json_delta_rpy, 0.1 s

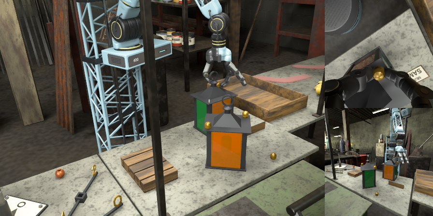R 591 77 978, 0 0 -100, 80 60 0, 18, tips 0 -22 175, 30 117 163, 0 19 177, -30 116 164. Base. Camera 1318 -1059 1486, -63 65 -42, 74 67 -6

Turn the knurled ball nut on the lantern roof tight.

{"arm": {"rotation": {"roll": 0.1, "pitch": 0.0, "yaw": -11.2}, "grip": 0.02, "thumb": {"thumb_x": 0.0, "thumb_y": -1.0, "thumb_z": 0.3}, "index": {"index_x": 0.0, "index_y": -1.1, "index_z": 1.0}, "middle": {"middle_x": 0.0, "middle_y": 1.7, "middle_z": 0.7}, "ring": {"ring_x": 0.0, "ring_y": -1.3, "ring_z": 1.0}}}
